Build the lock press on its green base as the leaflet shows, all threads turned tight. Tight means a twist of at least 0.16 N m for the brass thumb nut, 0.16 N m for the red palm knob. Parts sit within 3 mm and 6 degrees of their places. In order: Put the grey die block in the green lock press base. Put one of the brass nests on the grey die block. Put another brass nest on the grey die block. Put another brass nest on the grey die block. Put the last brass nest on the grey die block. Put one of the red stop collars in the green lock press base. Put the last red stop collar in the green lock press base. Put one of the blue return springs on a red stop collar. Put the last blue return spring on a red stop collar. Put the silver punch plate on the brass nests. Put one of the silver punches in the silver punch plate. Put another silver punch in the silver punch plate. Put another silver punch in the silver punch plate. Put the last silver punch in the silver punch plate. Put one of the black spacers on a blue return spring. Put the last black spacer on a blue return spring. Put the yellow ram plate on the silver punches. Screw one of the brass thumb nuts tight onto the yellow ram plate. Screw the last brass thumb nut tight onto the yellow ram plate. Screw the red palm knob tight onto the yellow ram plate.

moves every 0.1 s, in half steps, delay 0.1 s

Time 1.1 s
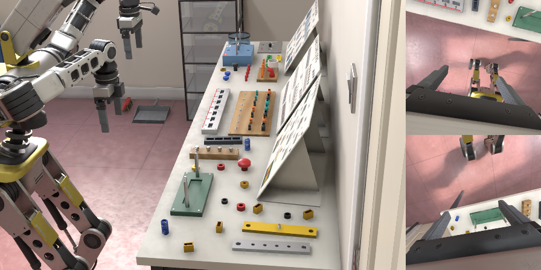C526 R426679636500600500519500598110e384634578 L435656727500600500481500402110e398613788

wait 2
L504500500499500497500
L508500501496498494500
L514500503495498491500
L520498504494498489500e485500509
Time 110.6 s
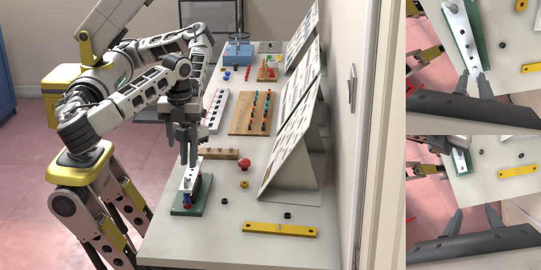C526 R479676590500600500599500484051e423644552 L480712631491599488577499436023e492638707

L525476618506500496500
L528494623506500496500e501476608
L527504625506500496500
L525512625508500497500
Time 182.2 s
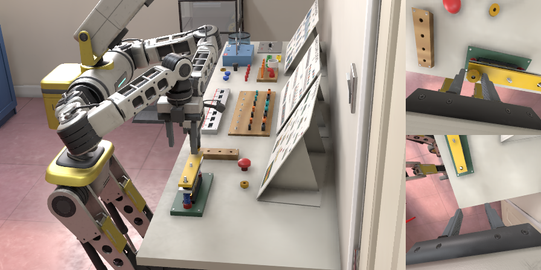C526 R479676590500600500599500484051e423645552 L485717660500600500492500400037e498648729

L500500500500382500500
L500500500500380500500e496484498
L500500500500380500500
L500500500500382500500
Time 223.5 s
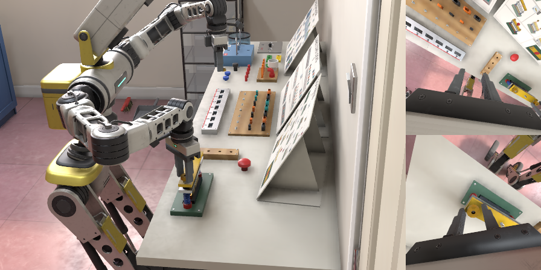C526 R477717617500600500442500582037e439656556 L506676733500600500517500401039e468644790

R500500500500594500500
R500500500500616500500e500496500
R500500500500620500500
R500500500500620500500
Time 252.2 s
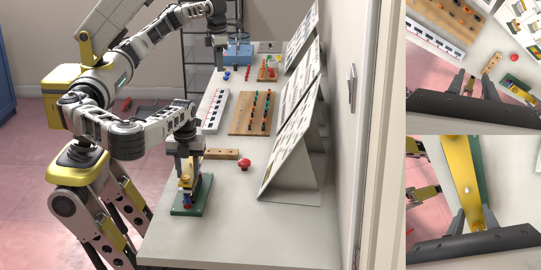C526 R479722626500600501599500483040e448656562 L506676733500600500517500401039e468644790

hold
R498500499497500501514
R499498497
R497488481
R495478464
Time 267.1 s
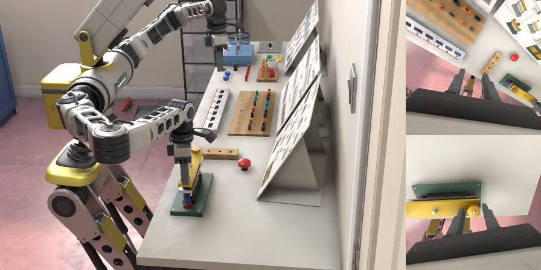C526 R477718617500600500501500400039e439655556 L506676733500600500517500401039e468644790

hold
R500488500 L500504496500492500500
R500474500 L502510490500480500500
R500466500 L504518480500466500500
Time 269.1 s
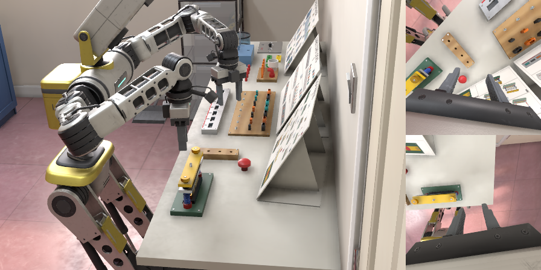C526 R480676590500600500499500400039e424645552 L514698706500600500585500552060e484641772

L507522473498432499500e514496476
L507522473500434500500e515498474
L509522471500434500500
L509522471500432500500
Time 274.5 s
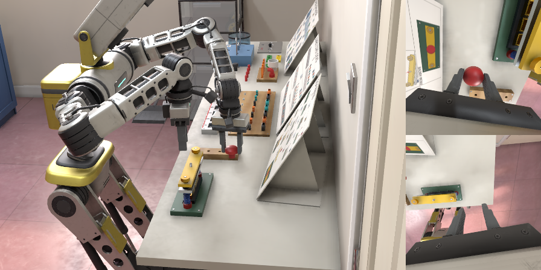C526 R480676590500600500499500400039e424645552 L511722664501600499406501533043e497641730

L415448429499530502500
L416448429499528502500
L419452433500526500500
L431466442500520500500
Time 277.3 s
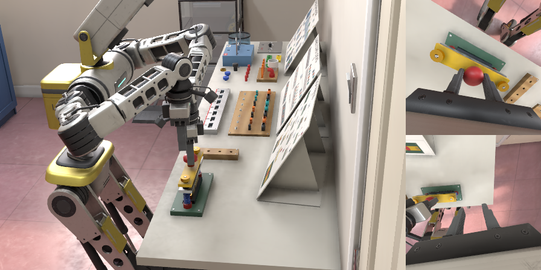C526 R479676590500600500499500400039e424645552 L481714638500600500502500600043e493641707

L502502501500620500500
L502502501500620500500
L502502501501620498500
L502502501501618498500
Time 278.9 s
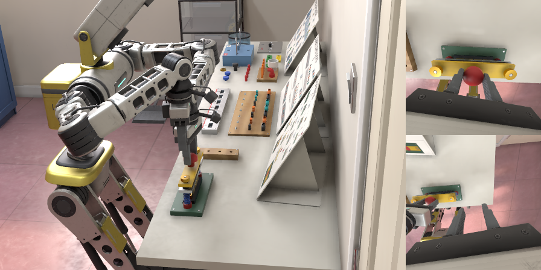C526 R479676590500600500499500400039e424645552 L481714639500600500465500406043e496654709

L500500500500620500500
L500500500500604500511
L500500500500520500500e499494497
L500500500498430499500
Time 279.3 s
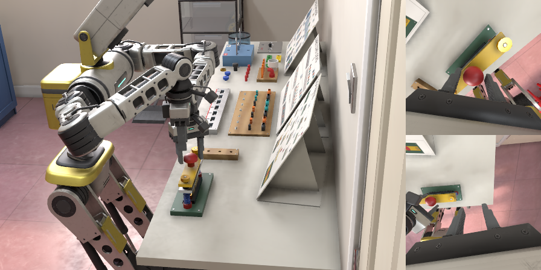C526 R479676590500600500499500400039e424645552 L481714638500600500406500465054e496656709

L500500500498388499500
L500500500500382500500
L500500500499380502500
L500500500499380502500
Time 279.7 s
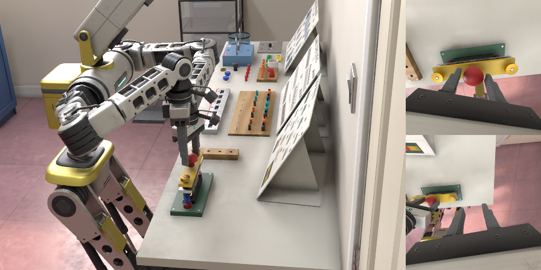C526 R479676590500600500499500400039e424645552 L481714638500600500460500408054e496654709

L500500500500382500500
L500500500500382500500
L500500500500380500500e497482501
L500500500500380500500
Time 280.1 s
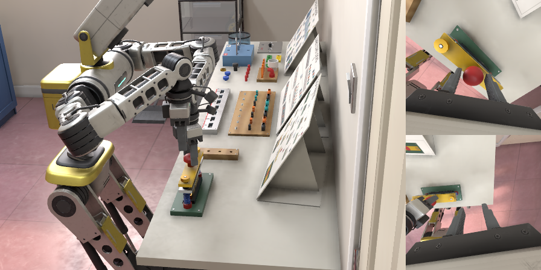C526 R479676590500600500499500400039e424645552 L481714638500600500536500407054e496652709

L498500499500382500500
L500500500498382499500
L500500500498380499500
L500500500500380500500
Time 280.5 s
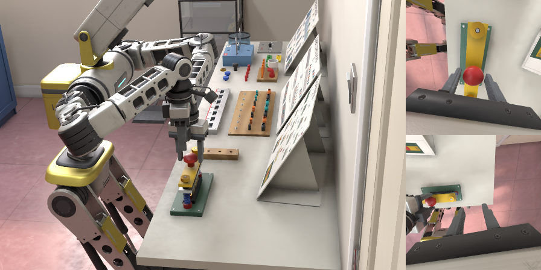C526 R479676590500600500499500400039e424646552 L481714638501600500598499481054e495649708

L500500500499382502500
L500500500497382501500
L500500500500380500500
L500500500500380500500
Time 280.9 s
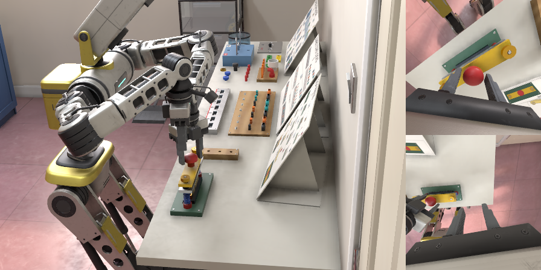C526 R479676590500600500499500400039e424646552 L481714638500600500583500556054e494646709

L500500500500382500500e493474497
L499500502500382500500
L500498500500380500500
L500500500500380500500
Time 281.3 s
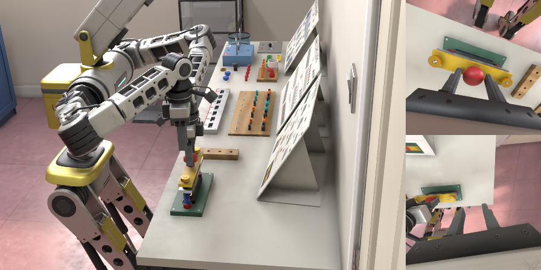C526 R479676590500600500499500400039e424645552 L481714639500600500497500600054e493642708

L500500500500382500500
L500500500498390499500
L500500500499430502500
L500500500499476502500
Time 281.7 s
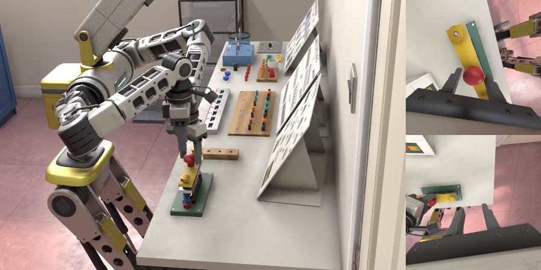C526 R479676590500600500499500400039e424645552 L481714639501600500424501565054e491637707

L500500500
hold
L500500500500508500460
L500500500500550500460
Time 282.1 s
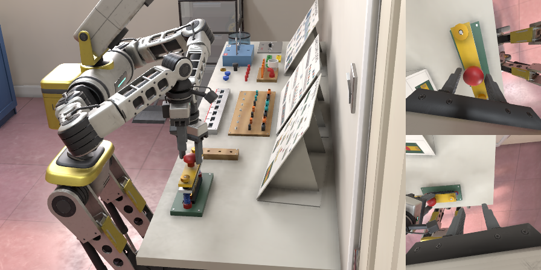C526 R479676590500600500499500400039e424645552 L481714639500600500422500562054e491637707

L500500500500594500460
L500500500501614498490
L500500500501618498490
L500500500500620500490
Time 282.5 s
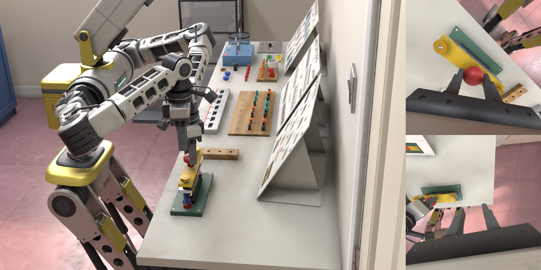C526 R479676590500600500499500400039e424645552 L481714638500600500468500595043e492640707

L500500500502620501500
L500500500501620498500
L500500500501620498500
L500500500501618498500
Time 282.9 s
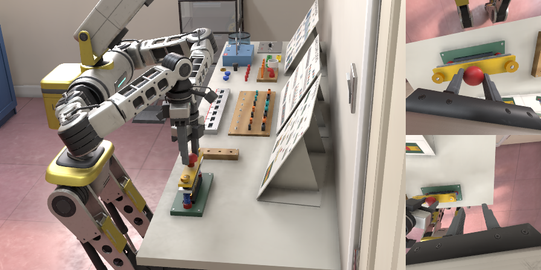C526 R479676590500600500499500400039e424645552 L481714638500600500564500577043e494645708

L500500500500618500500
L502500501502620501500
L502500501500620500500
L500500500500618500500
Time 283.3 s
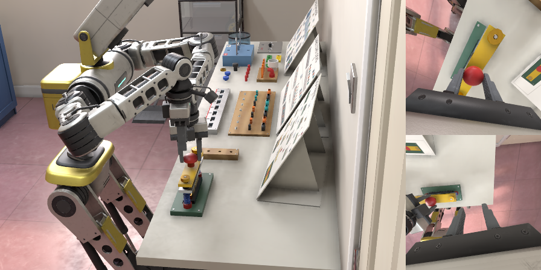C526 R479676590500600500499500400039e424645552 L481714638500600500600500498043e495648708

L500500500501618498500
L500500500500620500500
L500500500500620500500
L500500500500620500500
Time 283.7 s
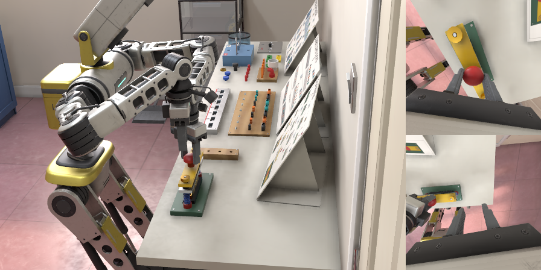C526 R479676590500600500499500400039e424645552 L481714638500600500561500421043e495651709

L500500500500620500500
L500500500500618500500
L500500500500618500500
L500500500500620500500
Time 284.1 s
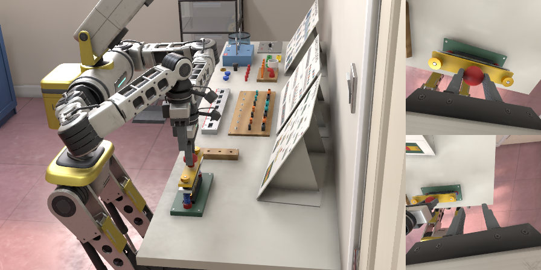C526 R479676590500600500499500400039e424645552 L481714639500600500477500403043e496654709

L500500500500620500500
L500500500500620500500
L501500498500602500510
L501500498500520500500
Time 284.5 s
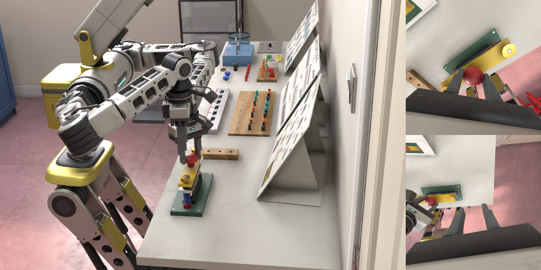C526 R479676590500600500499500400039e424645552 L481714639500600500410500456043e496655709

L500500500498432499500e499488502
L500500500498388499500
L500500500499380502500
L500500500499380502500
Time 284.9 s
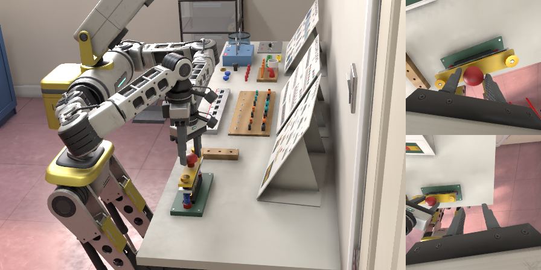C526 R479676590500600500499500400039e424646552 L481714638501600500441500419053e496654709

L500500500500380500500
L500500500500382500500
L500500500498382499500
L500500500498380499500
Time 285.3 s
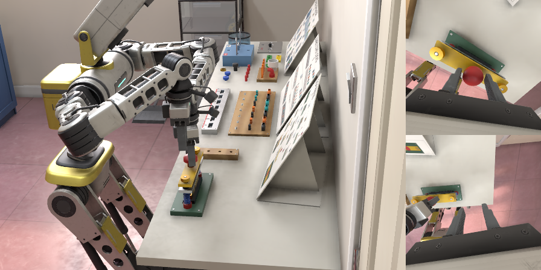C526 R479676590500600500499500400039e424646552 L481714638500600500526500403053e496653709

L500500500499380502500
L500500500499382502500e497482501
L500500500500382500500
L500500500500382500500
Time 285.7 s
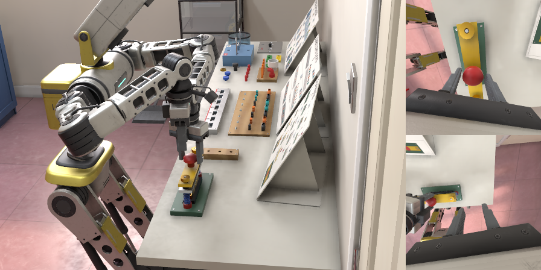C526 R479676590500600500499500400039e424646552 L481714638500600500587500450053e495650709

L500500500500380500500
L500500500500380500500
L498500499500382500500
L500500500498382499500
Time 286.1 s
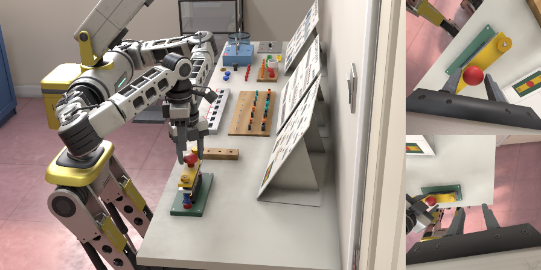C526 R479676590500600500499500400039e424646552 L481715638500600500588500547053e494647708

L500500500498380499500
L500500500499380502500
L500500500499382502500
L500500500500382500500
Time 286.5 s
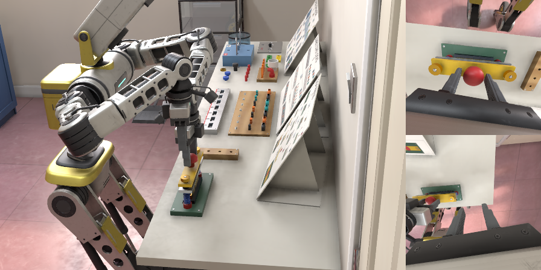C526 R479676590500600500499500400039e424646552 L481715638500600500530500596053e494644708

L499500502500382500500
L500498500500380500500
L500500500500388500500e490474494
L501500498500430500500
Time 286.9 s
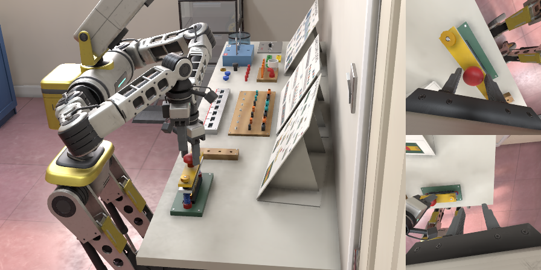C526 R479676590500600500499500400039e424646552 L481714639500600500436500576053e492640707

L500500500
hold
hold
L500500500500550500460
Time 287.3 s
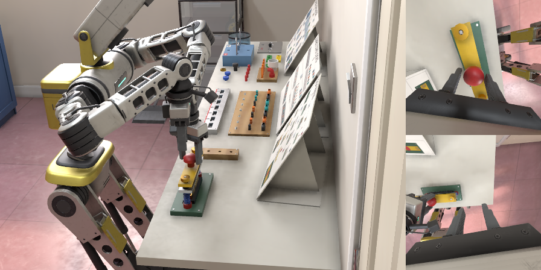C526 R479676590500600500499500400039e424645552 L481714638500600500421500562053e491638706

L500500500500600500460
L500500500500618500460
L500500500500618500490
L500500500501618498490
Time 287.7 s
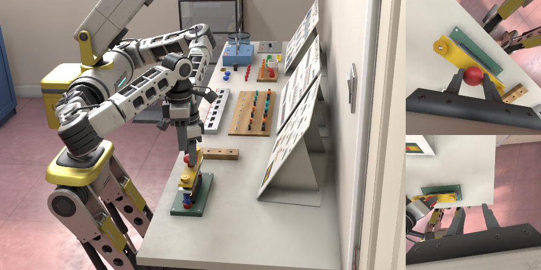C526 R479676590500600500499500400039e424645552 L481714638500600499480501598042e493641707

L500500500503620499490
L502500501503620499500
L502500501503618499500
L502500501503618499500
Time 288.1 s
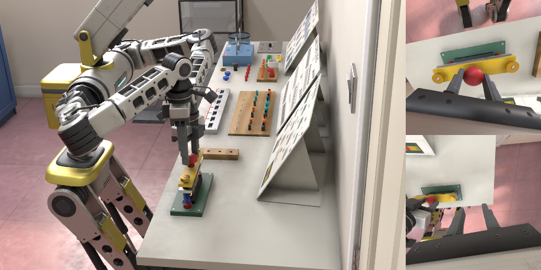C526 R479676590500600500499500400039e424645552 L481714638500600499564501577042e494645709

L502500501503620499500
L500500500501620498500
L500500500501620498500
L500500500501620498500
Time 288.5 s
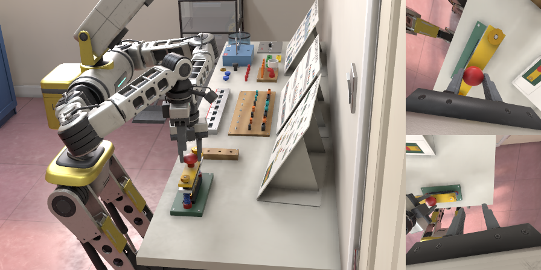C526 R479676590500600500499500400039e424645552 L481714638500600499600500498042e495649709

L500500500501618498500
L500500500501618498500
L500500500500620500500
L500500500500620500500
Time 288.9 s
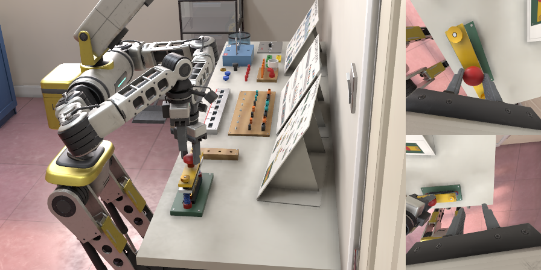C526 R479676590500600500499500400039e424645552 L481715638500600500561500421042e495652709

L500500500500618500500
L500500500498620499500
L500500500497620501500
L500500500497620501500
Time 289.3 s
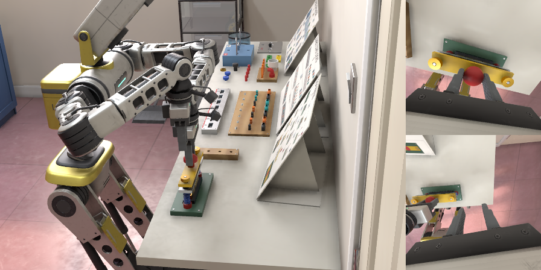C526 R479676590500600500499500400039e424645552 L481715638501600501488501401042e496654708

L500500500497618501500
L500500500498618499500
L500500500500604500511
L500500500499520502500
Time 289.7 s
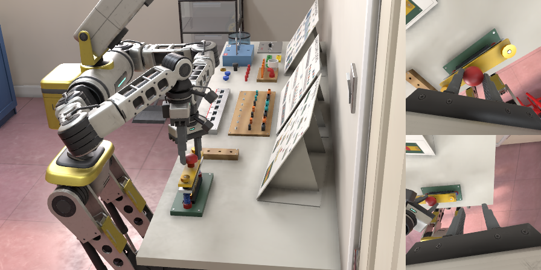C526 R479676590500600500499500400039e424645552 L481715638501600500415501447042e496655709

L500500500497430501500e500492504
L500500500498388499500
L500500500500382500500
L500500500499382502500
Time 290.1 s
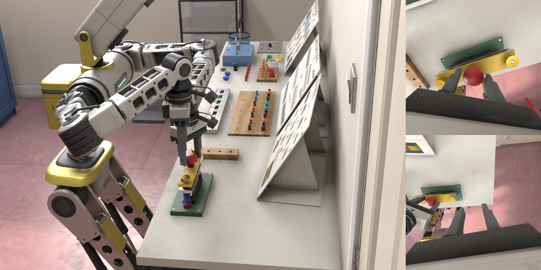C526 R479676590500600500499500400039e424646552 L481715638501600500441500419053e496654709

L500500500500380500500
L500500500500380500500
L500500500498382499500
L500500500498382499500
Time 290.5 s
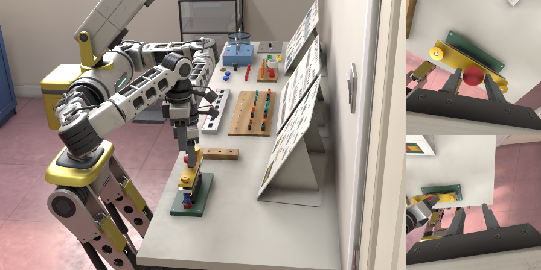C526 R479676590500600500499500400039e424646552 L481715638500600500526500403053e496653709

L500500500500380500500
L500500500499380502500e498486499
L500500500499382502500
L500500500500382500500
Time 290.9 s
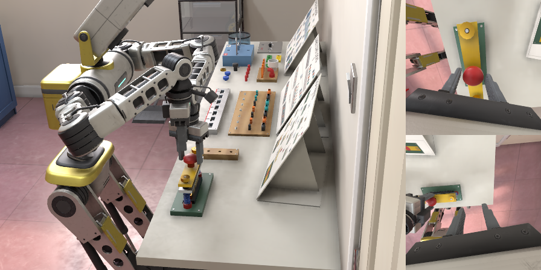C526 R479676590500600500499500400039e424646552 L481715638500600500592500460053e495651709

L500500500500380500500
L500500500500380500500
L500500500500382500500
L500500500498382499500
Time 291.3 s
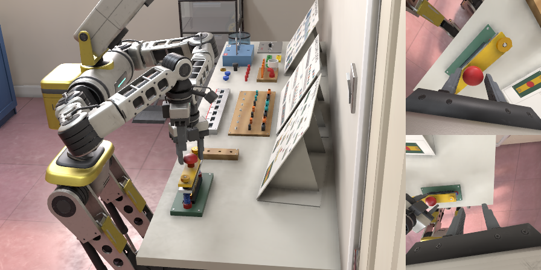C526 R479676590500600500499500400039e424645552 L481715639500600500588500547053e495648708

L498500499498380499500e494478498
L500500500500380500500
L500500500500382500500
L500500500499382502500
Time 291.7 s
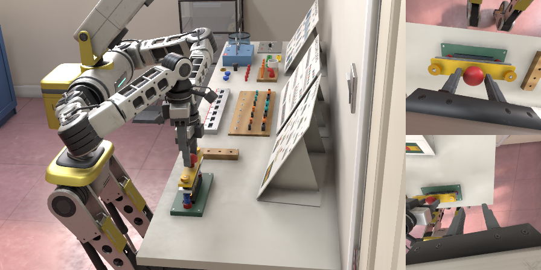C526 R479676590500600500499500400039e424645552 L481715638500600500519500598053e494644708

L500500500499382502500
L500498500500380500500
L500498500500388500500
L500500500500430500500
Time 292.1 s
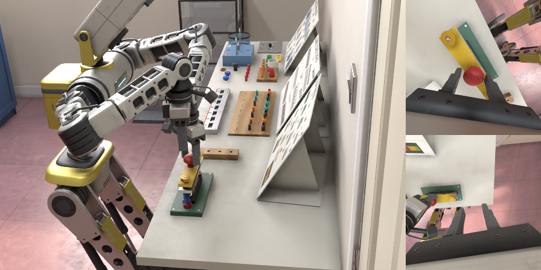C526 R479676590500600500499500400039e424645552 L481715638500600500435500576053e492641707

hold
hold
hold
L500500500500550500460
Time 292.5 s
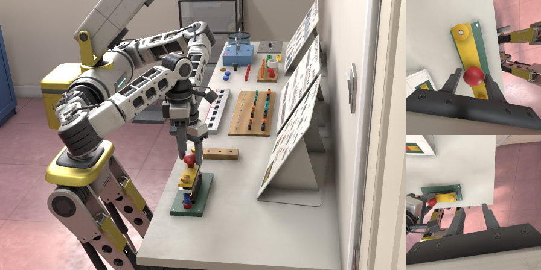C526 R479676590500600500499500400039e424645552 L481715638500600500421500562053e492639707

L500500500500600500460
L500502500500618500460
L500502500500618500490
L500502500500618500490
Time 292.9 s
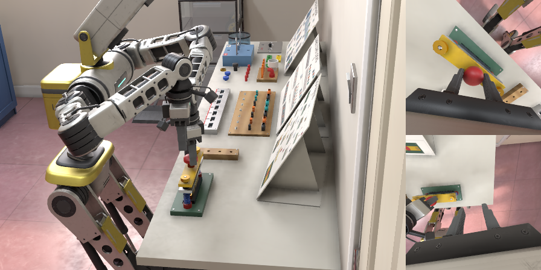C526 R479676590500600500499500400039e424645552 L481715638500600500469500595043e493642708

L500502500501620498490
L500502500501620498500
L500502500503620499500
L502502501503618499500
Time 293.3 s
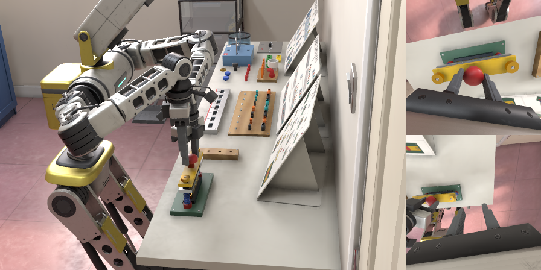C526 R479676590500600500499500400039e424645552 L481715638500600499564501577043e494646709

L502502501503618499500
L502502501503620499500
L500502500501620498500
L500502500501618498500
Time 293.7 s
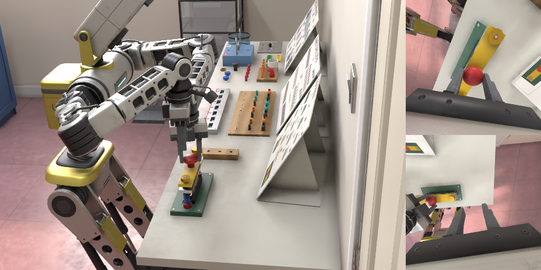C526 R479676590500600500499500400039e424645552 L481715638500600500600500498043e495650709

L500502500500618500500
L501502498500620500500
L500502500500620500500
L500502500500620500500
